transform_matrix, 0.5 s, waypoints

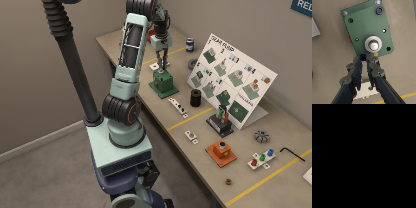R 349 398 981, 0 0 -100, -100 -9 0, 11. Base. Camera -48 -648 1805, 22 67 -71, 93 -37 -6
matrix: 0.087 -0.996 -0.004 0.349 -0.996 -0.087 0.004 0.398 -0.004 0.004 -1.000 0.981; gripper: 0.011
base: 0.000 0.000 0.000

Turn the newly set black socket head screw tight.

matrix: -0.680 -0.733 -0.001 0.355 -0.733 0.680 0.003 0.396 -0.001 0.003 -1.000 0.981; gripper: 0.000
